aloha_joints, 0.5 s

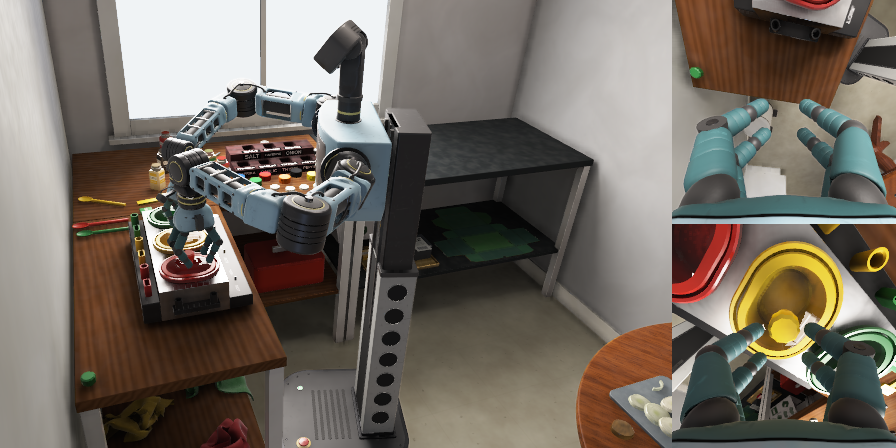R joints 96 24 -107 88 -84 76 -83, 495 -79 162, -1 -2 -100, 82 -57 0, 41, tips 19 -28 131, 19 29 132, -19 28 131, -19 -29 131. L joints 112 69 -103 116 -80 93 -108, 418 281 278, -1 0 -100, -90 -43 1, 31, tips 18 23 131, 19 -24 131, -19 -23 131, -19 23 131. Torso joints 751. Base. Camera 258 1417 1013, -12 -86 -49, -99 10 6
[1.949, 1.205, -1.802, 2.031, -1.393, 1.622, -1.886, 0.27, 0.018, 0.023, 0.131, 0.019, -0.024, 0.131, -0.019, -0.023, 0.131, -0.019, 0.023, 0.131, 1.673, 0.417, -1.875, 1.527, -1.463, 1.334, -1.455, 0.37, 0.019, -0.028, 0.131, 0.019, 0.029, 0.132, -0.019, 0.028, 0.131, -0.019, -0.029, 0.131, 0.751, 0.000, 0.000, 0.000]

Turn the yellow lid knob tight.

[1.949, 1.205, -1.803, 2.031, -1.393, 1.622, -1.886, 0.28, 0.018, 0.023, 0.131, 0.019, -0.024, 0.131, -0.019, -0.023, 0.131, -0.019, 0.023, 0.130, 1.659, 0.419, -1.860, 1.506, -1.480, 1.345, -1.846, 0.37, 0.019, -0.029, 0.132, 0.019, 0.030, 0.132, -0.019, 0.029, 0.131, -0.019, -0.029, 0.131, 0.751, 0.000, 0.000, 0.000]
